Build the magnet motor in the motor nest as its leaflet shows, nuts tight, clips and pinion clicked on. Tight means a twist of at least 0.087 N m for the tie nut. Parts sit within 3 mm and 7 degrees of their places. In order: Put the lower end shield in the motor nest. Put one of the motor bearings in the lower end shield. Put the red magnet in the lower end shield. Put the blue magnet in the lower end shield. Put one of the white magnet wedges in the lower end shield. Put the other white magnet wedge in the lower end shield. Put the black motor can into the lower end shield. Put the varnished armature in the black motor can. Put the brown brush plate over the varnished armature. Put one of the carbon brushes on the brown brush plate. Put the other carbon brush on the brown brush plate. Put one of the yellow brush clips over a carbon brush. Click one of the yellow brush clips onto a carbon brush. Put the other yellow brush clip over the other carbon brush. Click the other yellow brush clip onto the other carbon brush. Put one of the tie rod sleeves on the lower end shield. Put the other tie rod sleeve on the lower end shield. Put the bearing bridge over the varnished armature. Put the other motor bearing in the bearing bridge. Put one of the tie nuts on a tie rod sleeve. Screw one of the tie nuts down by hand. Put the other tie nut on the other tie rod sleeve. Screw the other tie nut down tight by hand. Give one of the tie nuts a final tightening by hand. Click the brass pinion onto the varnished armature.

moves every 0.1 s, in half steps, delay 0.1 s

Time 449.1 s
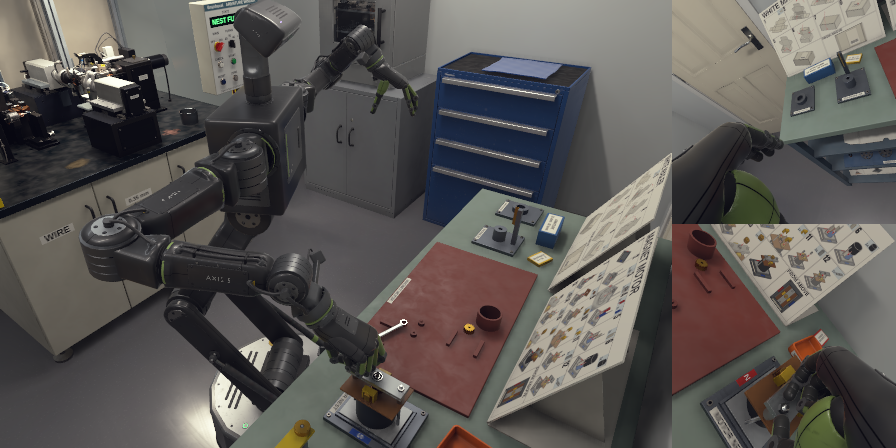C532 R509663394501600501599499485006t517532606i518563608m506543574r490540566l478539560e411607408 L544616594499600500401499515096t515512623i521394624m504394625r487393622l472396602e495604660

R504498500501422498500e533520483
R502500501500414500500
R503498503500404500500
R502500505500400500500
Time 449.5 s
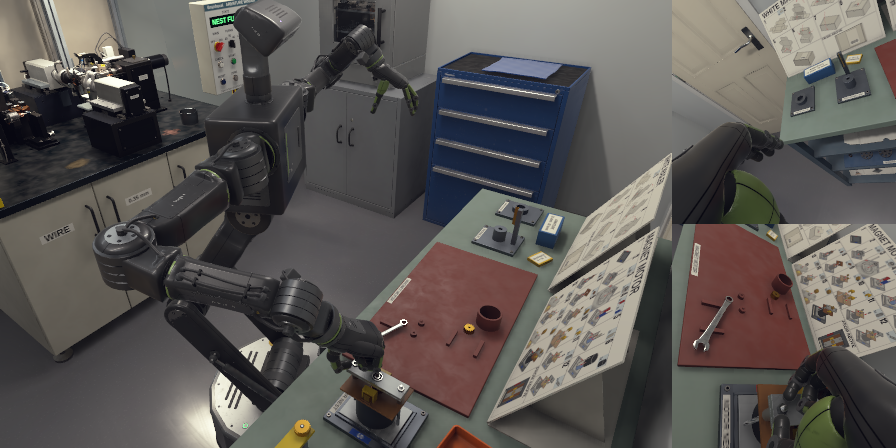C532 R510663394501600501590498544006t517532606i518563608m506543574r490540566l478539560e418609405 L544616594499600500401499515096t515512623i521394624m504394625r487393622l472396602e494603660

R503498503500398500500
R503498503500396500500
R500498504500398500500
R500498504500424500500
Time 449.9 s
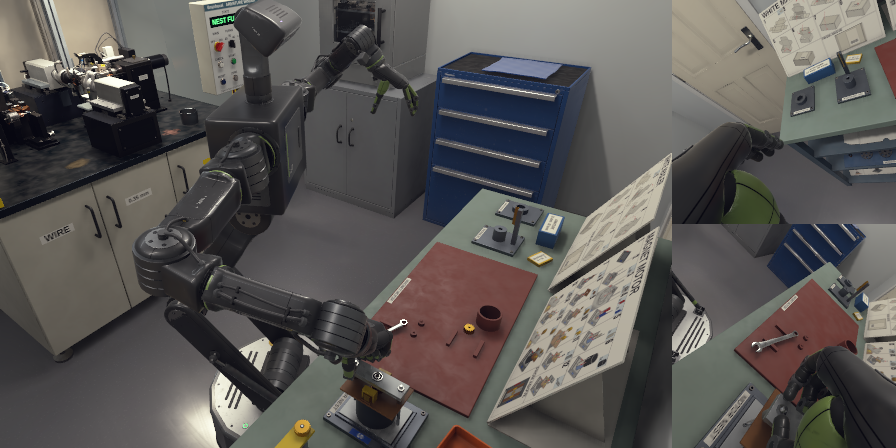C532 R511663395502600501535498594006t517532606i518563608m506543574r490540566l478539560e435607399 L544616593499600500401499515096t515512623i521394624m504394625r487393622l472396602e494603660

R499498502499464502500
hold
hold
hold
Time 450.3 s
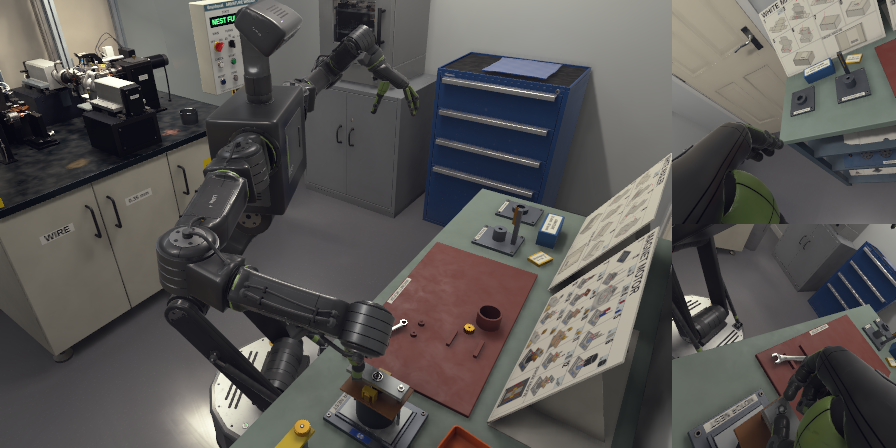C532 R511663395502600501510499599006t517532606i518563608m506543574r490540566l478539560e444606397 L544616594499600500401499515096t515512623i521394624m504394625r487393622l472396602e494603660

hold
hold
R499500502
R499500502
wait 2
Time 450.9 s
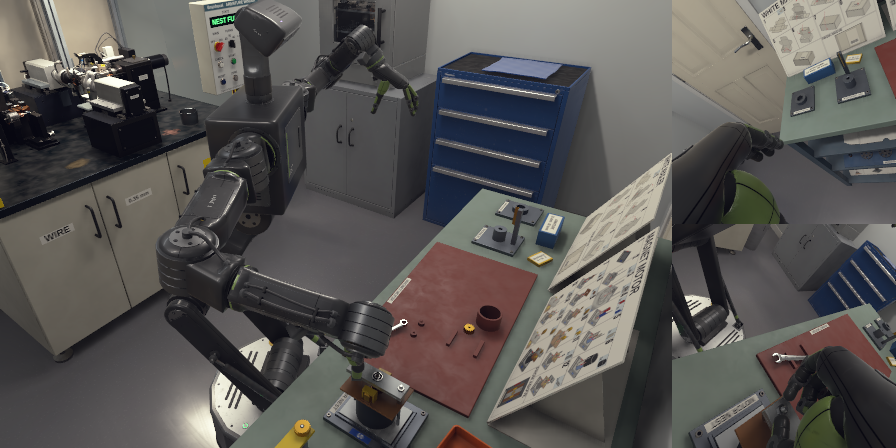C532 R510663395502600501511499599006t517532606i518563608m506543574r490540566l478539560e444606397 L544616594499600500401499515096t515512623i521394624m504394625r487393622l472396602e494603660

R499496502498472499500
R498494504499450497500t500505500i500495500
R501496503500462500500
Ri501495500
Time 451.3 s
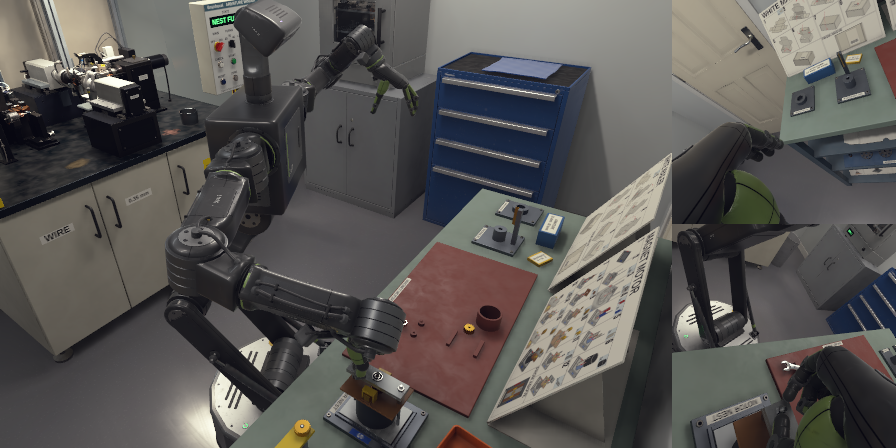C532 R510663395503600500489500599003t517534606i518560608m506543574r490540566l478539560e448606397 L544616594499600500401499515096t515512623i521394624m504394625r487393622l472396602e494603660

R499498502500498500500t500497500i501495500
Ri501495500
Rt500497500i500499500
Rt500502499i500499498r500500499l500500499
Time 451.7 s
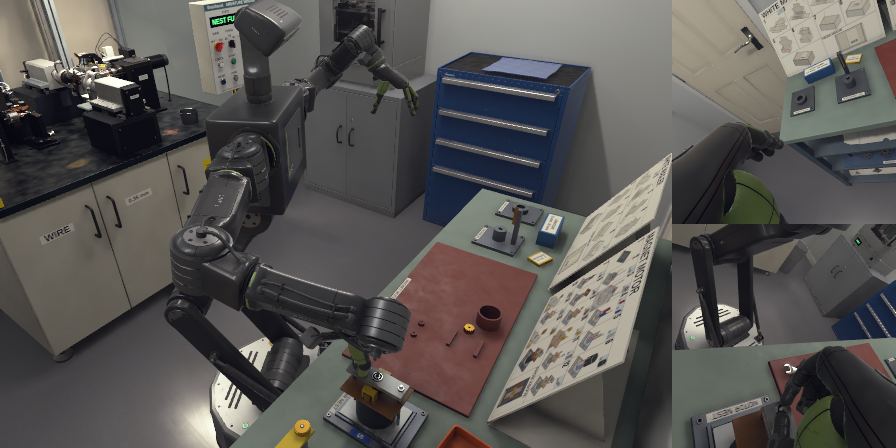C532 R511663395502600501486500599002t517533606i519556608m506543574r490540566l478539560e449606397 L544616594499600500401499515096t515512623i521394624m504394625r487393622l472396602e494603660

Rt500504498i500498497m500500497r500500497l500500498
Ri500497498l501500497
Rt501503499i501496499m500500497r500500497
R498498499500508500500t501504499m500500497r500500497l501501498
R498498499500544500500t501505498i501495498m500500497r500500497l500500498
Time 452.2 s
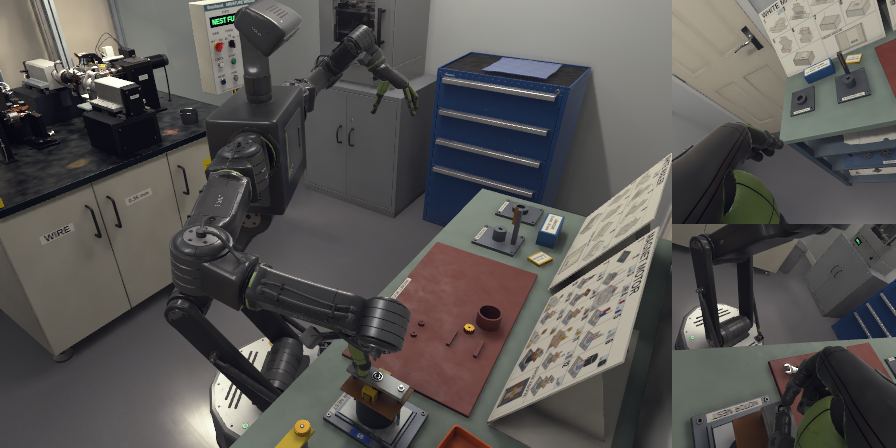C532 R511663395502600500486500599000t517535606i519556607m506543571r490540563l479539557e449606397 L544616594499600500401499515096t515512623i521394624m504394625r487393622l472396602e494603660

R499500497500584500500t501506497i501493497m500500497r500500497l500500498
R499500497500604500500t501507497m500500497r500500497l500500498e410514514
R497500497500610500500m500500497l500501498
R497500497501610498500m500500497r500501497l500501498e401516530
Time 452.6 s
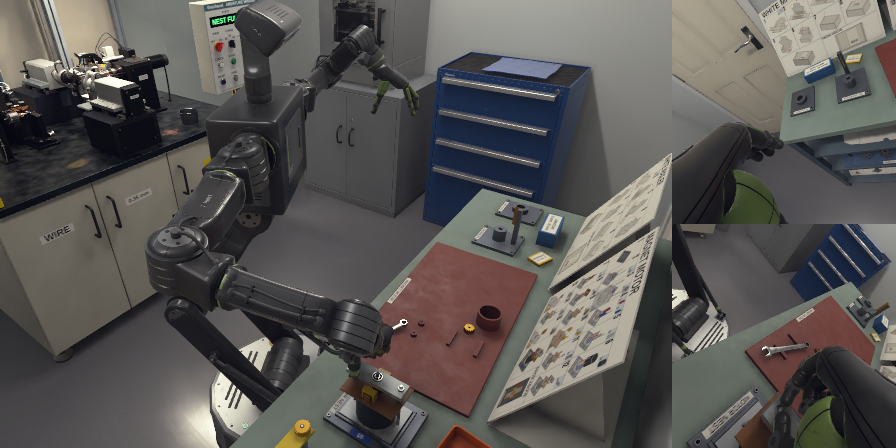C532 R511663395502600500537499593000t517535606i519555608m506544567r490540560l479540554e437607398 L544616594499600500401499515096t515512623i521394624m504394625r487393622l472396602e495604660

R496500498501608498500m500500497l500501498
R496500498501604498500
R496500500500598500500m500501498r499501499l500501499
R496500500500590500500
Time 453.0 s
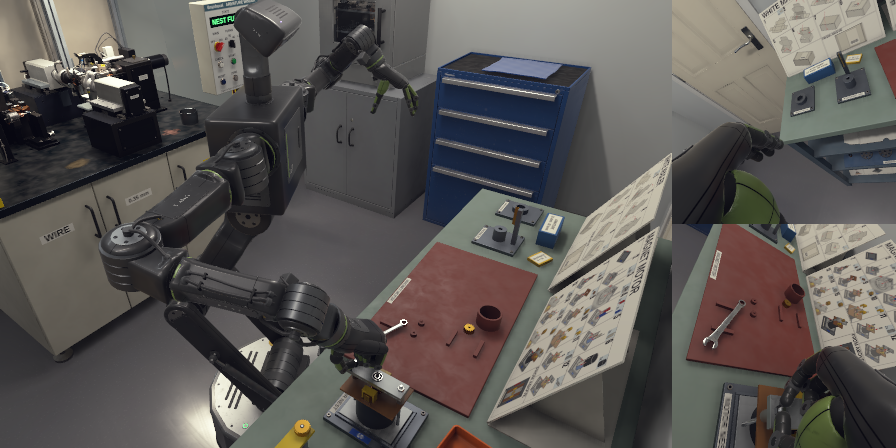C532 R510663394502600500592498539000t517535606i519555608m506544564r490541557l478541552e419608404 L544616594499600500401499515096t515512623i521394624m504394625r487393622l472396602e494604660

R497502501501580498500
R497502503501574498500i501493496r500502499e480482511
R497502503500574500500e490510504
R497502503499578502500e500536500 Le507506499
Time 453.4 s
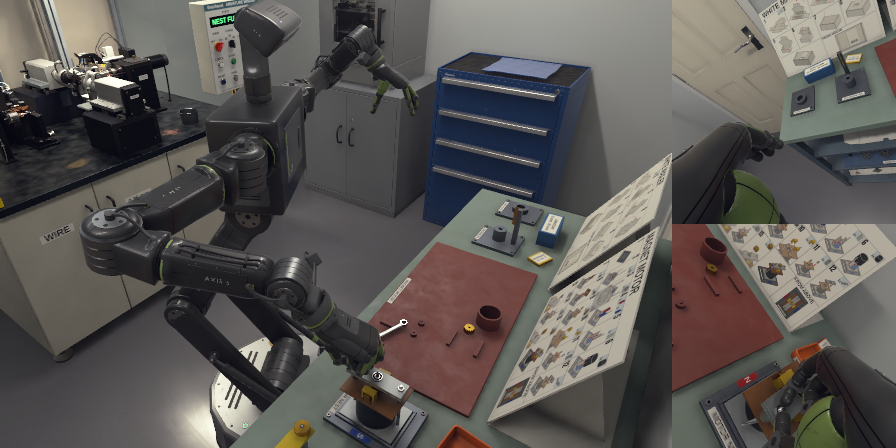C532 R510663393502600501598498480000t517535606i519555608m506545562r490542556l478542551e412604408 L544616594499600500401499515096t515512623i521394624m504394625r487393622l472396602e495604660

R497500503500582500500e516534492 Le499498502
R498500504500588500500
R498500504500596500500
R498500504500602500500
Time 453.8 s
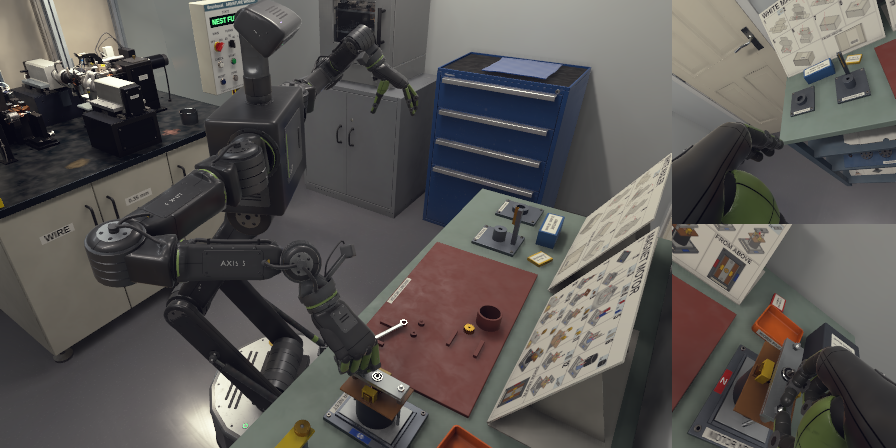C532 R509663394502600502569500428000t517535606i519555608m506545562r490543556l478542551e415609406 L544616593499600500401499515096t515512623i521394624m504394625r487393622l472396602e495604660

R498500504499606502500
R500500504499608502500
R500500504499610502500
R500500504499610502500
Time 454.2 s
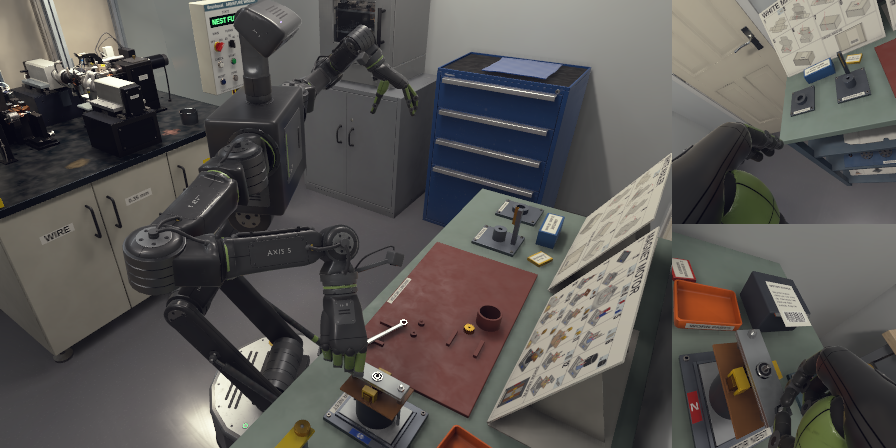C532 R508663394503600502499502400000t517535606i519555608m506545562r490543556l478542551e434607399 L544616594499600500401499515096t515512623i521394624m504394625r487393622l472396602e495604660

R500500504501610503500
R503502503501606503500e579484498 Le500502500
R503500503501602503500
R501500503499574502500
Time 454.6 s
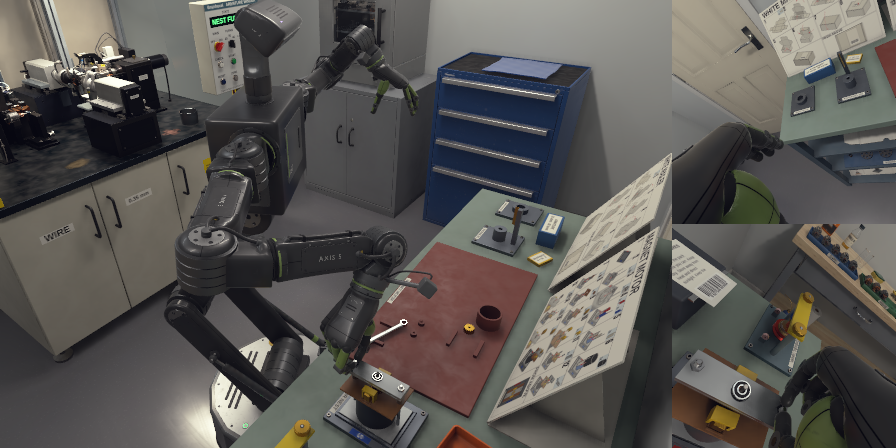C532 R508664395503600502428503431000t517535606i519555608m506545562r490543556l478542551e453605397 L544616594499600500401499515096t515512623i521394624m504394625r487393622l472396602e495604660

R502500501500534500500
hold
R500500500
Rt502506497
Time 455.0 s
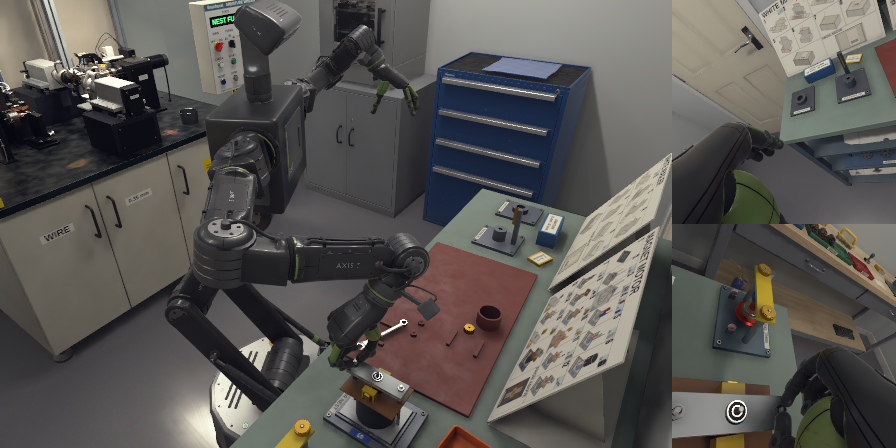C532 R508664396503600501409503459000t517535606i519555608m506545562r490543556l478542551e458603397 L544616594499600500401499515096t515512623i521394624m504394625r487393622l472396602e495604660

Rt501503499i501497499
Rt500499500i500501500
Rt500497500i500502500
R502502501t500495500i499505500
R499500502500474500500t500497500
R497498501500432500500t500499500
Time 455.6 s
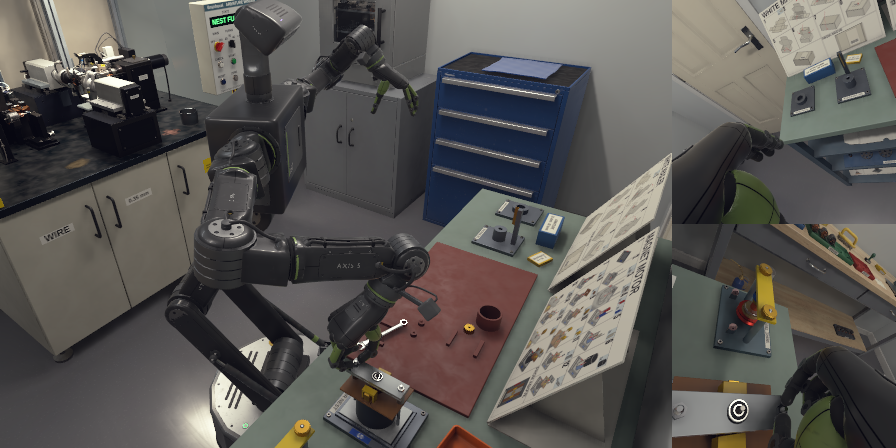C532 R509664396503600501409503458004t517533606i519558608m506545562r490543556l478542551e459603397 L544616594499600500401499515096t515512623i521394624m504394625r487393622l472396602e495604660

R496496498500404500500i499503500m500500502r500499501l500499501
R496496498498394499500i500502500
R498498499498394499500m500499505r500498503l501498503e413526507
R499498497500396500500m500500506r500498506l501498503e401538515 Le499496502
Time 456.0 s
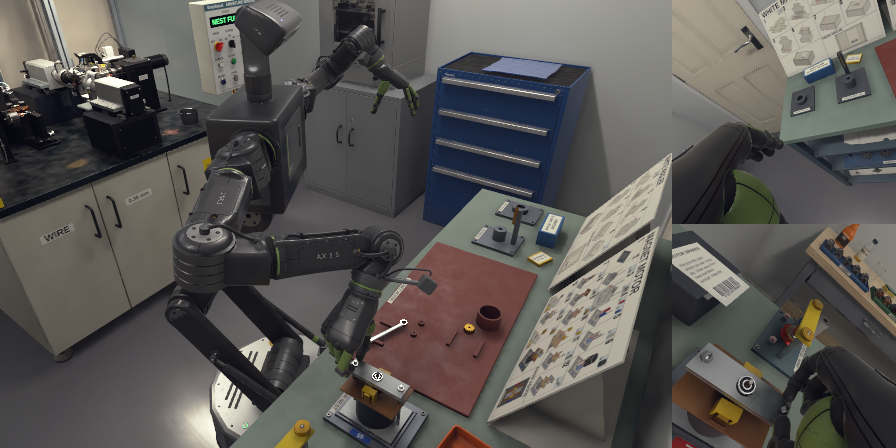C532 R509664395502600502451503413007t517532606i518562608m506545564r490543557l478541552e448605397 L545616594499600500401499515096t515512623i521394624m504394625r487393622l472396602e495604660

R499498497500394500500t501500500m500500506l501499505
R503498499501394498500m500500506r500500504
R501500498498396499500r500501503l500500503e394536540
R501498498499398497500r500500502
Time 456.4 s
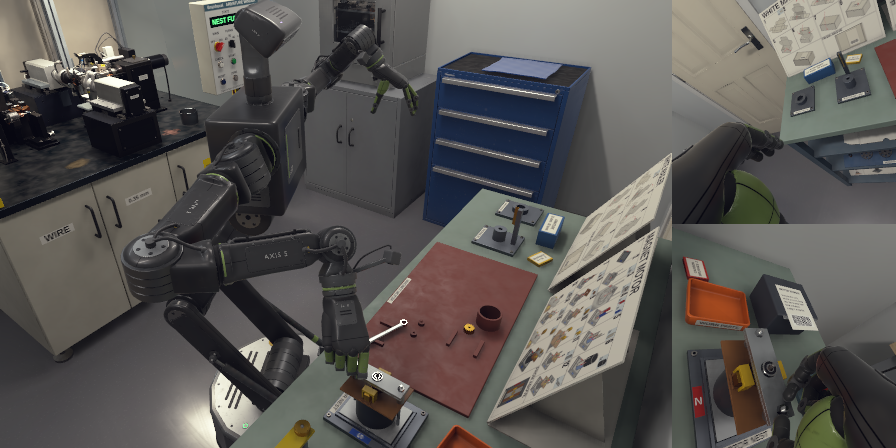C532 R509664395501600502527502404006t517532606i518562608m506544571r490541563l479539557e427612401 L544616594499600500401499515096t515512623i521394624m504394625r487393622l472396602e495604660

R502498501501402498500m500500501r500500502l500500502e429502535
R502500501501406498500m500500501e454464522
R502500501501412498500r500499501e475440509
R503498499501420498500r500499501e494444500
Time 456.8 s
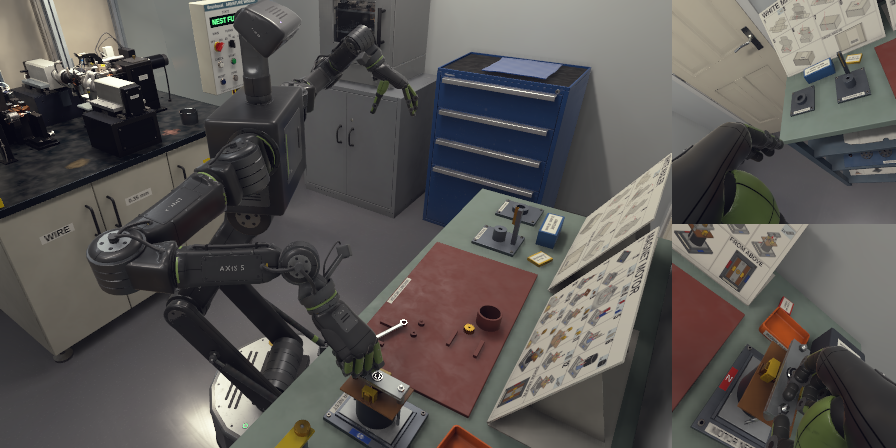C532 R509664395501600501584500446006t518532606i518562608m506544574r490541565l478539559e412612408 L544616594499600500401499515096t515512623i521394624m504394625r487393622l472396602e494603660

R505498498501426498500 Le503502499
R505498498501426498500
R504498502503422499500
R504498502501418498500
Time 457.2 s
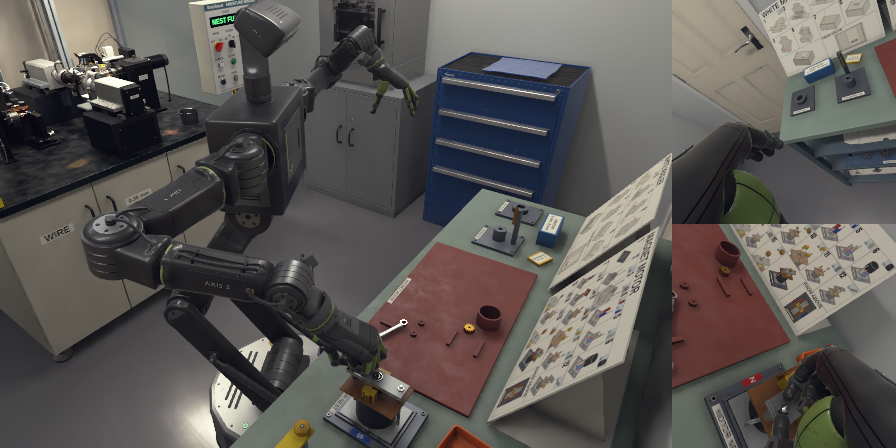C532 R510663394502600500600498501006t518532606i518562608m506544574r490540566l478539559e413607407 L544616594499600500401499515096t515512623i521394624m504394625r487393622l472396602e495604660

R504498502501440498500
R501498503500472500500
R499498502
hold
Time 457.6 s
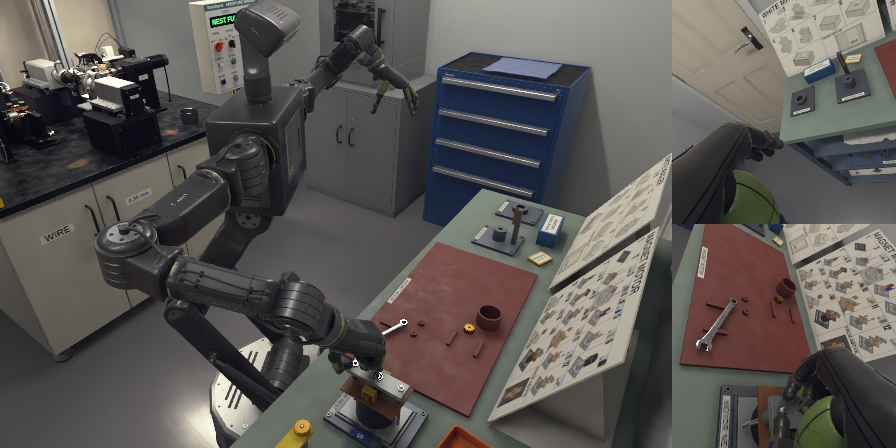C532 R510663394502600501591498541006t518532606i518562608m506544574r490540566l478539559e418608404 L544616593499600500401499515096t515512623i521394624m504394625r487393622l472396602e495604660

hold
hold
R500498500498502499500t500502500i500498500
Rt500505500i500495500
